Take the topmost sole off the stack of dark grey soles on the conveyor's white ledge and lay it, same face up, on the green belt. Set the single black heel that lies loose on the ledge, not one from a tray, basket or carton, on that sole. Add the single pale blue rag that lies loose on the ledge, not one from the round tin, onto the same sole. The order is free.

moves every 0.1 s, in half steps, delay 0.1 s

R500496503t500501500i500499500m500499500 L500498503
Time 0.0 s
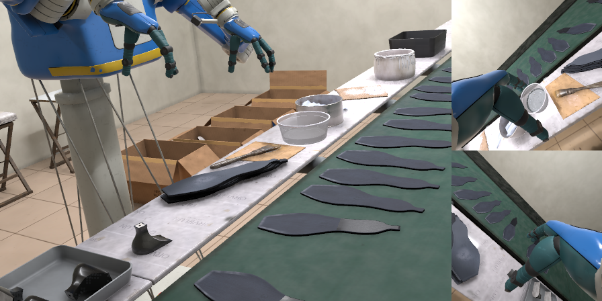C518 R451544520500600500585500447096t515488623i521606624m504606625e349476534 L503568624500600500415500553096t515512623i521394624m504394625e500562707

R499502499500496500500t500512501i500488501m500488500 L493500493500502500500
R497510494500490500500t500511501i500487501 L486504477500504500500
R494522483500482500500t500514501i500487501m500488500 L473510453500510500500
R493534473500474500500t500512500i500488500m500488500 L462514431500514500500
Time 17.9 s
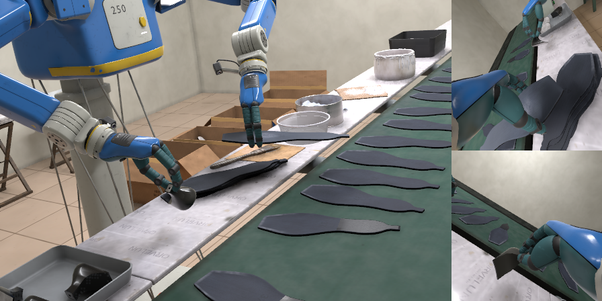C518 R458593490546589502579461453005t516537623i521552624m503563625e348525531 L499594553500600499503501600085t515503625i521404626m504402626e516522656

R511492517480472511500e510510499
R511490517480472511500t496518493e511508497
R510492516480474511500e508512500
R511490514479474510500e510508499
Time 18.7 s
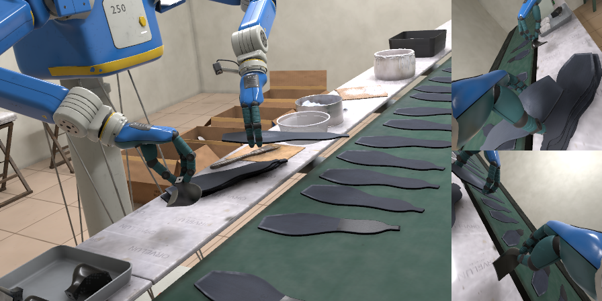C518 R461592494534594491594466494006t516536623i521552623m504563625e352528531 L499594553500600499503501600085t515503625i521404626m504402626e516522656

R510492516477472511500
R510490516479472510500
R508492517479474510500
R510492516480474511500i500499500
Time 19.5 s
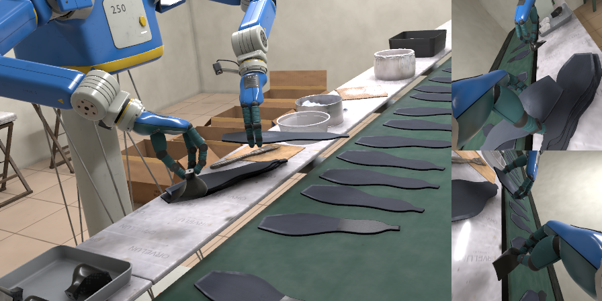C518 R465591499526594476593483533006t516536623i521552624m504563625e357527528 L499594553500600499503501600085t515503625i521404626m504402626e515522656

R501494504496496501500
Rt495517493i500501499m501484492
hold
hold
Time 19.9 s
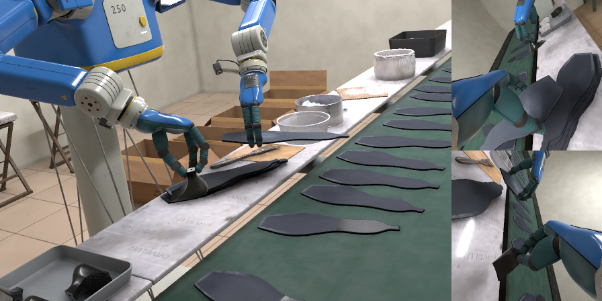C518 R466591499525593474592485537006t516536623i521552624m504563625e358527528 L499594553500600499503501600085t515503625i521404626m504402626e515522656

hold
B502498499
Rt497518493 Lt502466500i498524501 B509493495
R499498501 B518485490
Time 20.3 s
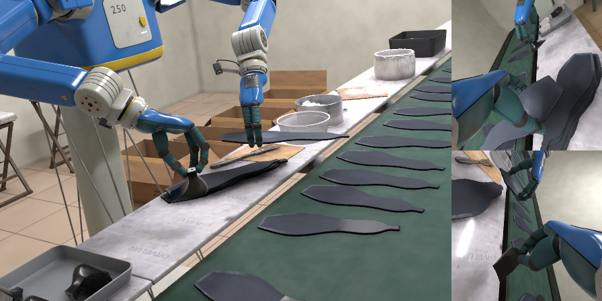C518 R466590499525593474592485537007t515536623i521553623m505563625e358527528 L499594553500600499503501600085t515503625i521404626m504402626e516522656

Rt497514495i499494498m499486494 B527476485
Rt497513496m499487495 B535468481
Rt497511496i500497499m500488495 B542462477
Rt498516494i500498499m501486494 B547458474
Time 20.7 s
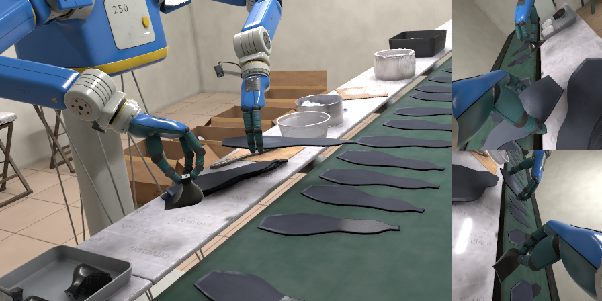C518 R463590485524593473593486533006t514535624i520549622m504563625e357527516 L500593537500600499507501600085t516504625i520404626m504403626e519522638

Rt499519492i500498499m501485493 B551455473
B551455473
Ri500497499m501484493 B550456472
B547458473
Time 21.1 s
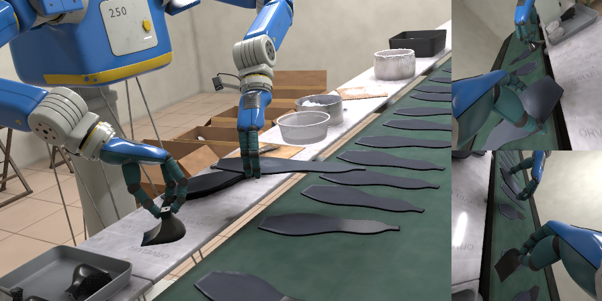C518 R457591453522593472595485526004t514536623i520548621m504563625e353527494 L496594502500600499514501599085t516504625i520405626m504403626e524522603

Lt500465500i500523501m502512500 B541463477
B535469481
B527476485
B518485490
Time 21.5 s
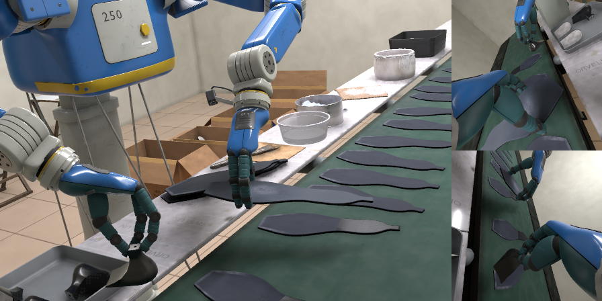C518 R448591426520593471597485519004t514536623i521547621m504563625e348527475 L492594473500600500521500598085t515504625i521405626m504403626e527522572

B509493495
hold
Rt499518493i500499500m501483492
hold
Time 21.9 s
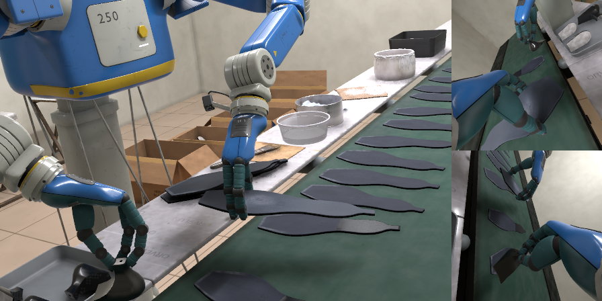C518 R446591419520593470597485518004t514536623i521547621m504563625e346526470 L490594465500600500523500597085t515504625i522405626m505402626e527522564

hold
hold
Ri500501500
hold
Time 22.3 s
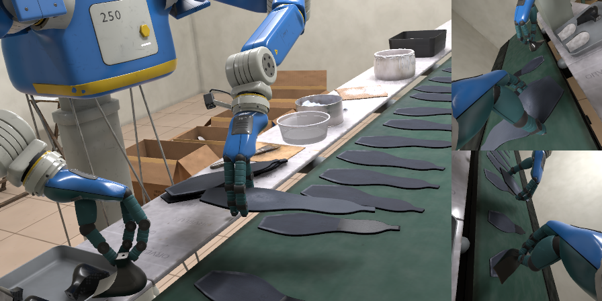C518 R447590420520593470597485518004t514536623i521547621m505563625e347527470 L491594466500600499523501597085t515504625i522405626m505402626e527522564

Rt500517494
hold
Lt502465500m500512500
hold
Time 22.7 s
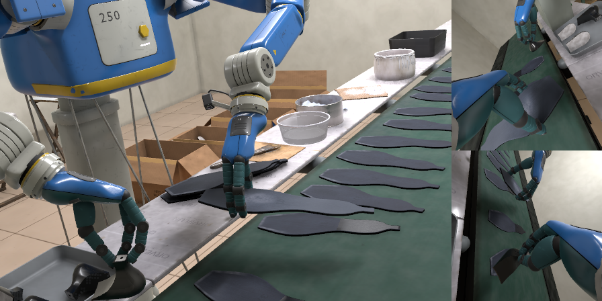C518 R446591420520593470597485518004t514536623i521547621m505563625e346527470 L490594466500600499523501597085t515504625i522405626m505402626e527522564

L503502503
L508514506500502500500
L516530507500504500500
L518546507499504499500
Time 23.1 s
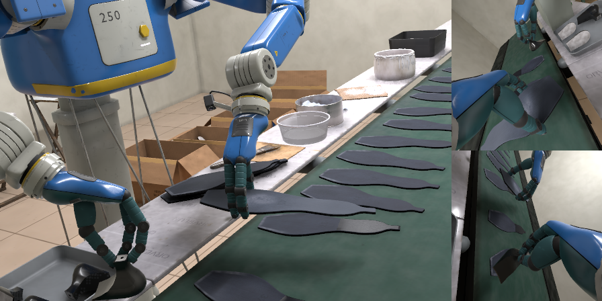C518 R446591420520593470597485518005t514536624i521547621m505563625e347527470 L491595466500600499523501597085t515504625i522405626m504402626e527522564

L518556507499504499500
L510560507
L507558504
L501556504
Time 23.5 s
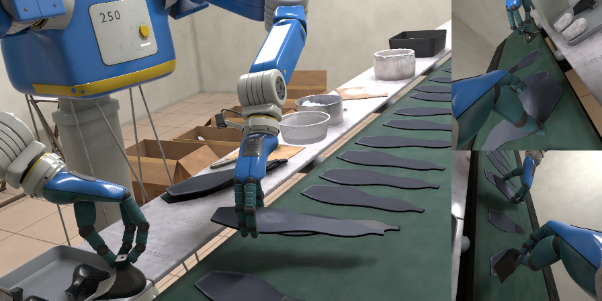C518 R446591420520593470597485518005t514536624i521547621m505563625e347527470 L494605467500600499526501597085t515504625i522405626m504402626e525528565

L500548503
L500536503
L500524503
L500518503t503465500i498523501
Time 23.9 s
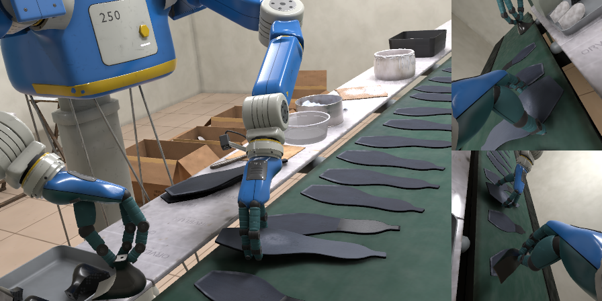C518 R446591420520593470597485518005t514536624i521547621m505563625e347527470 L494615467500600499526501597085t515504625i522405626m504402626e521534564

Rt501518494i500501501 L500514503t502481502i499513501m500507500
Lt500498500i500501500m500501500
L499502504t499502500i500498500m500498500
Lt499503500m500496500
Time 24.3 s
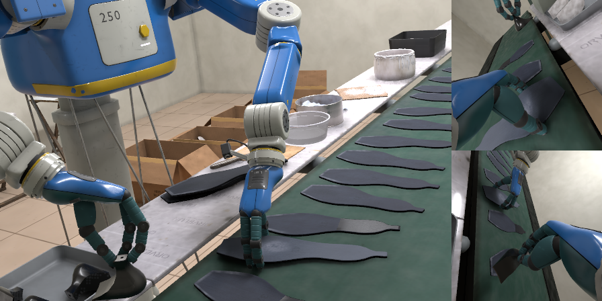C518 R446591420520593470597485518005t515536624i521548622m505563625e347527470 L495619467500600499526501597087t516505625i521404626m504402626e520536564

Rt500516494m500484492 Lm500496500
Rt500515494i500501500m500484493 Lt500501500i500498500
Rt499514494
Ri500502500m500485493 Lt500502499i500496499m500496500
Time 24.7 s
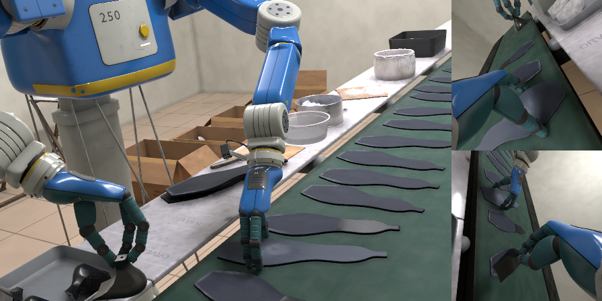C518 R446591420520593470597485518005t515536624i521548622m505563625e347527470 L494619467500600499526501597093t515508624i521402626m504399626e520536564

Rt499515494i499501500 Lt500502499i500496499m500495500
Rt500518494i499499500m500484493 Lt500503499i500496499
Rt500519493 Li500497499m500497499
Ri500497499m501484492 L500496503
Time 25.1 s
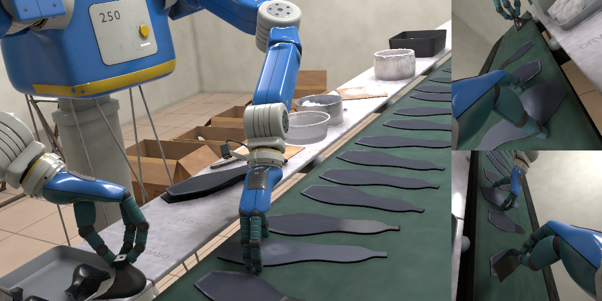C518 R446591420520593470597485518005t515536624i520549622m504563625e347527470 L494619467500600499526501597096t515510623i522397625m504394626e520536564

Lm500500499
Rt500518493i500498499 Lm500501500
hold
Rt499517494i500499500m500484493
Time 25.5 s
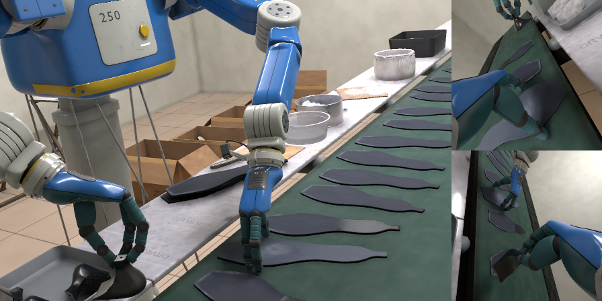C518 R446591420520593470597485518005t516536624i521549622m505562625e347527470 L494619467500600499526501597096t515511623i521399626m504394625e520536564

Lm500501500
hold
Rt499516494m501485493
Ri500500499
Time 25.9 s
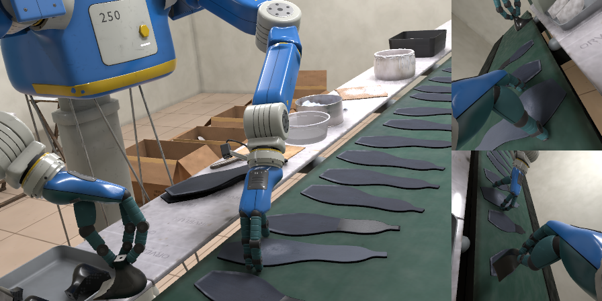C518 R446591420520593470597485518005t516536624i521549623m504562625e347527470 L495619467500600499526501597096t515511623i521399626m504394625e520536564

Rt498515495
Ri500501500
L500480503e506484497
Rt499516494i500499500 L500460503
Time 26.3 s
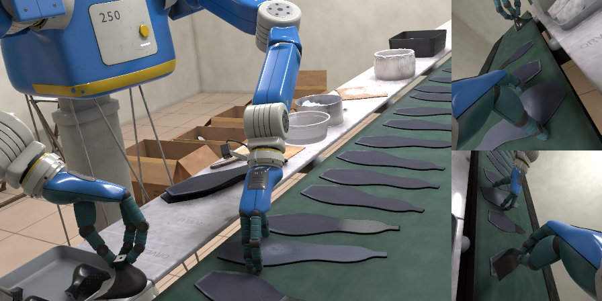C518 R446591420520593470597485518005t516535624i521549622m504562625e347527470 L495619467500600499526501597096t515511623i521399626m504395625e520536564

L500432503
L499416504
L501400510
L504396518500498500500t500492501i500501499m500505500e538440516
